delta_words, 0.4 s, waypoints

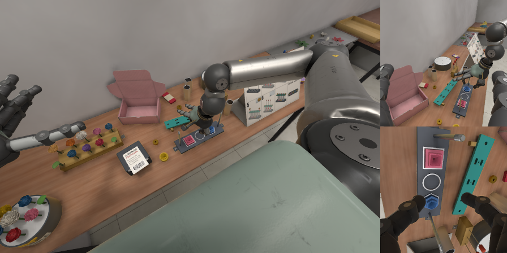R 29 569 383, -17 94 28, -63 -33 71, 47, tips 0 -33 145, 23 97 134, 0 31 147, -23 97 134. L -280 243 205, 58 8 81, 81 9 -58, 126, tips 0 76 145, 23 -101 130, 0 -74 147, -23 -101 130. Base. Head -30 56. Camera 1534, 0 83 55, 100 0 0

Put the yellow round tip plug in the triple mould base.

R left 81 near 36 tipnear 14 cw 16 tipleft 14 close 1t500500500i500503497m500500500r500503497 L right 0 tipaway 0t500500500i500498498r500498498 B500500500
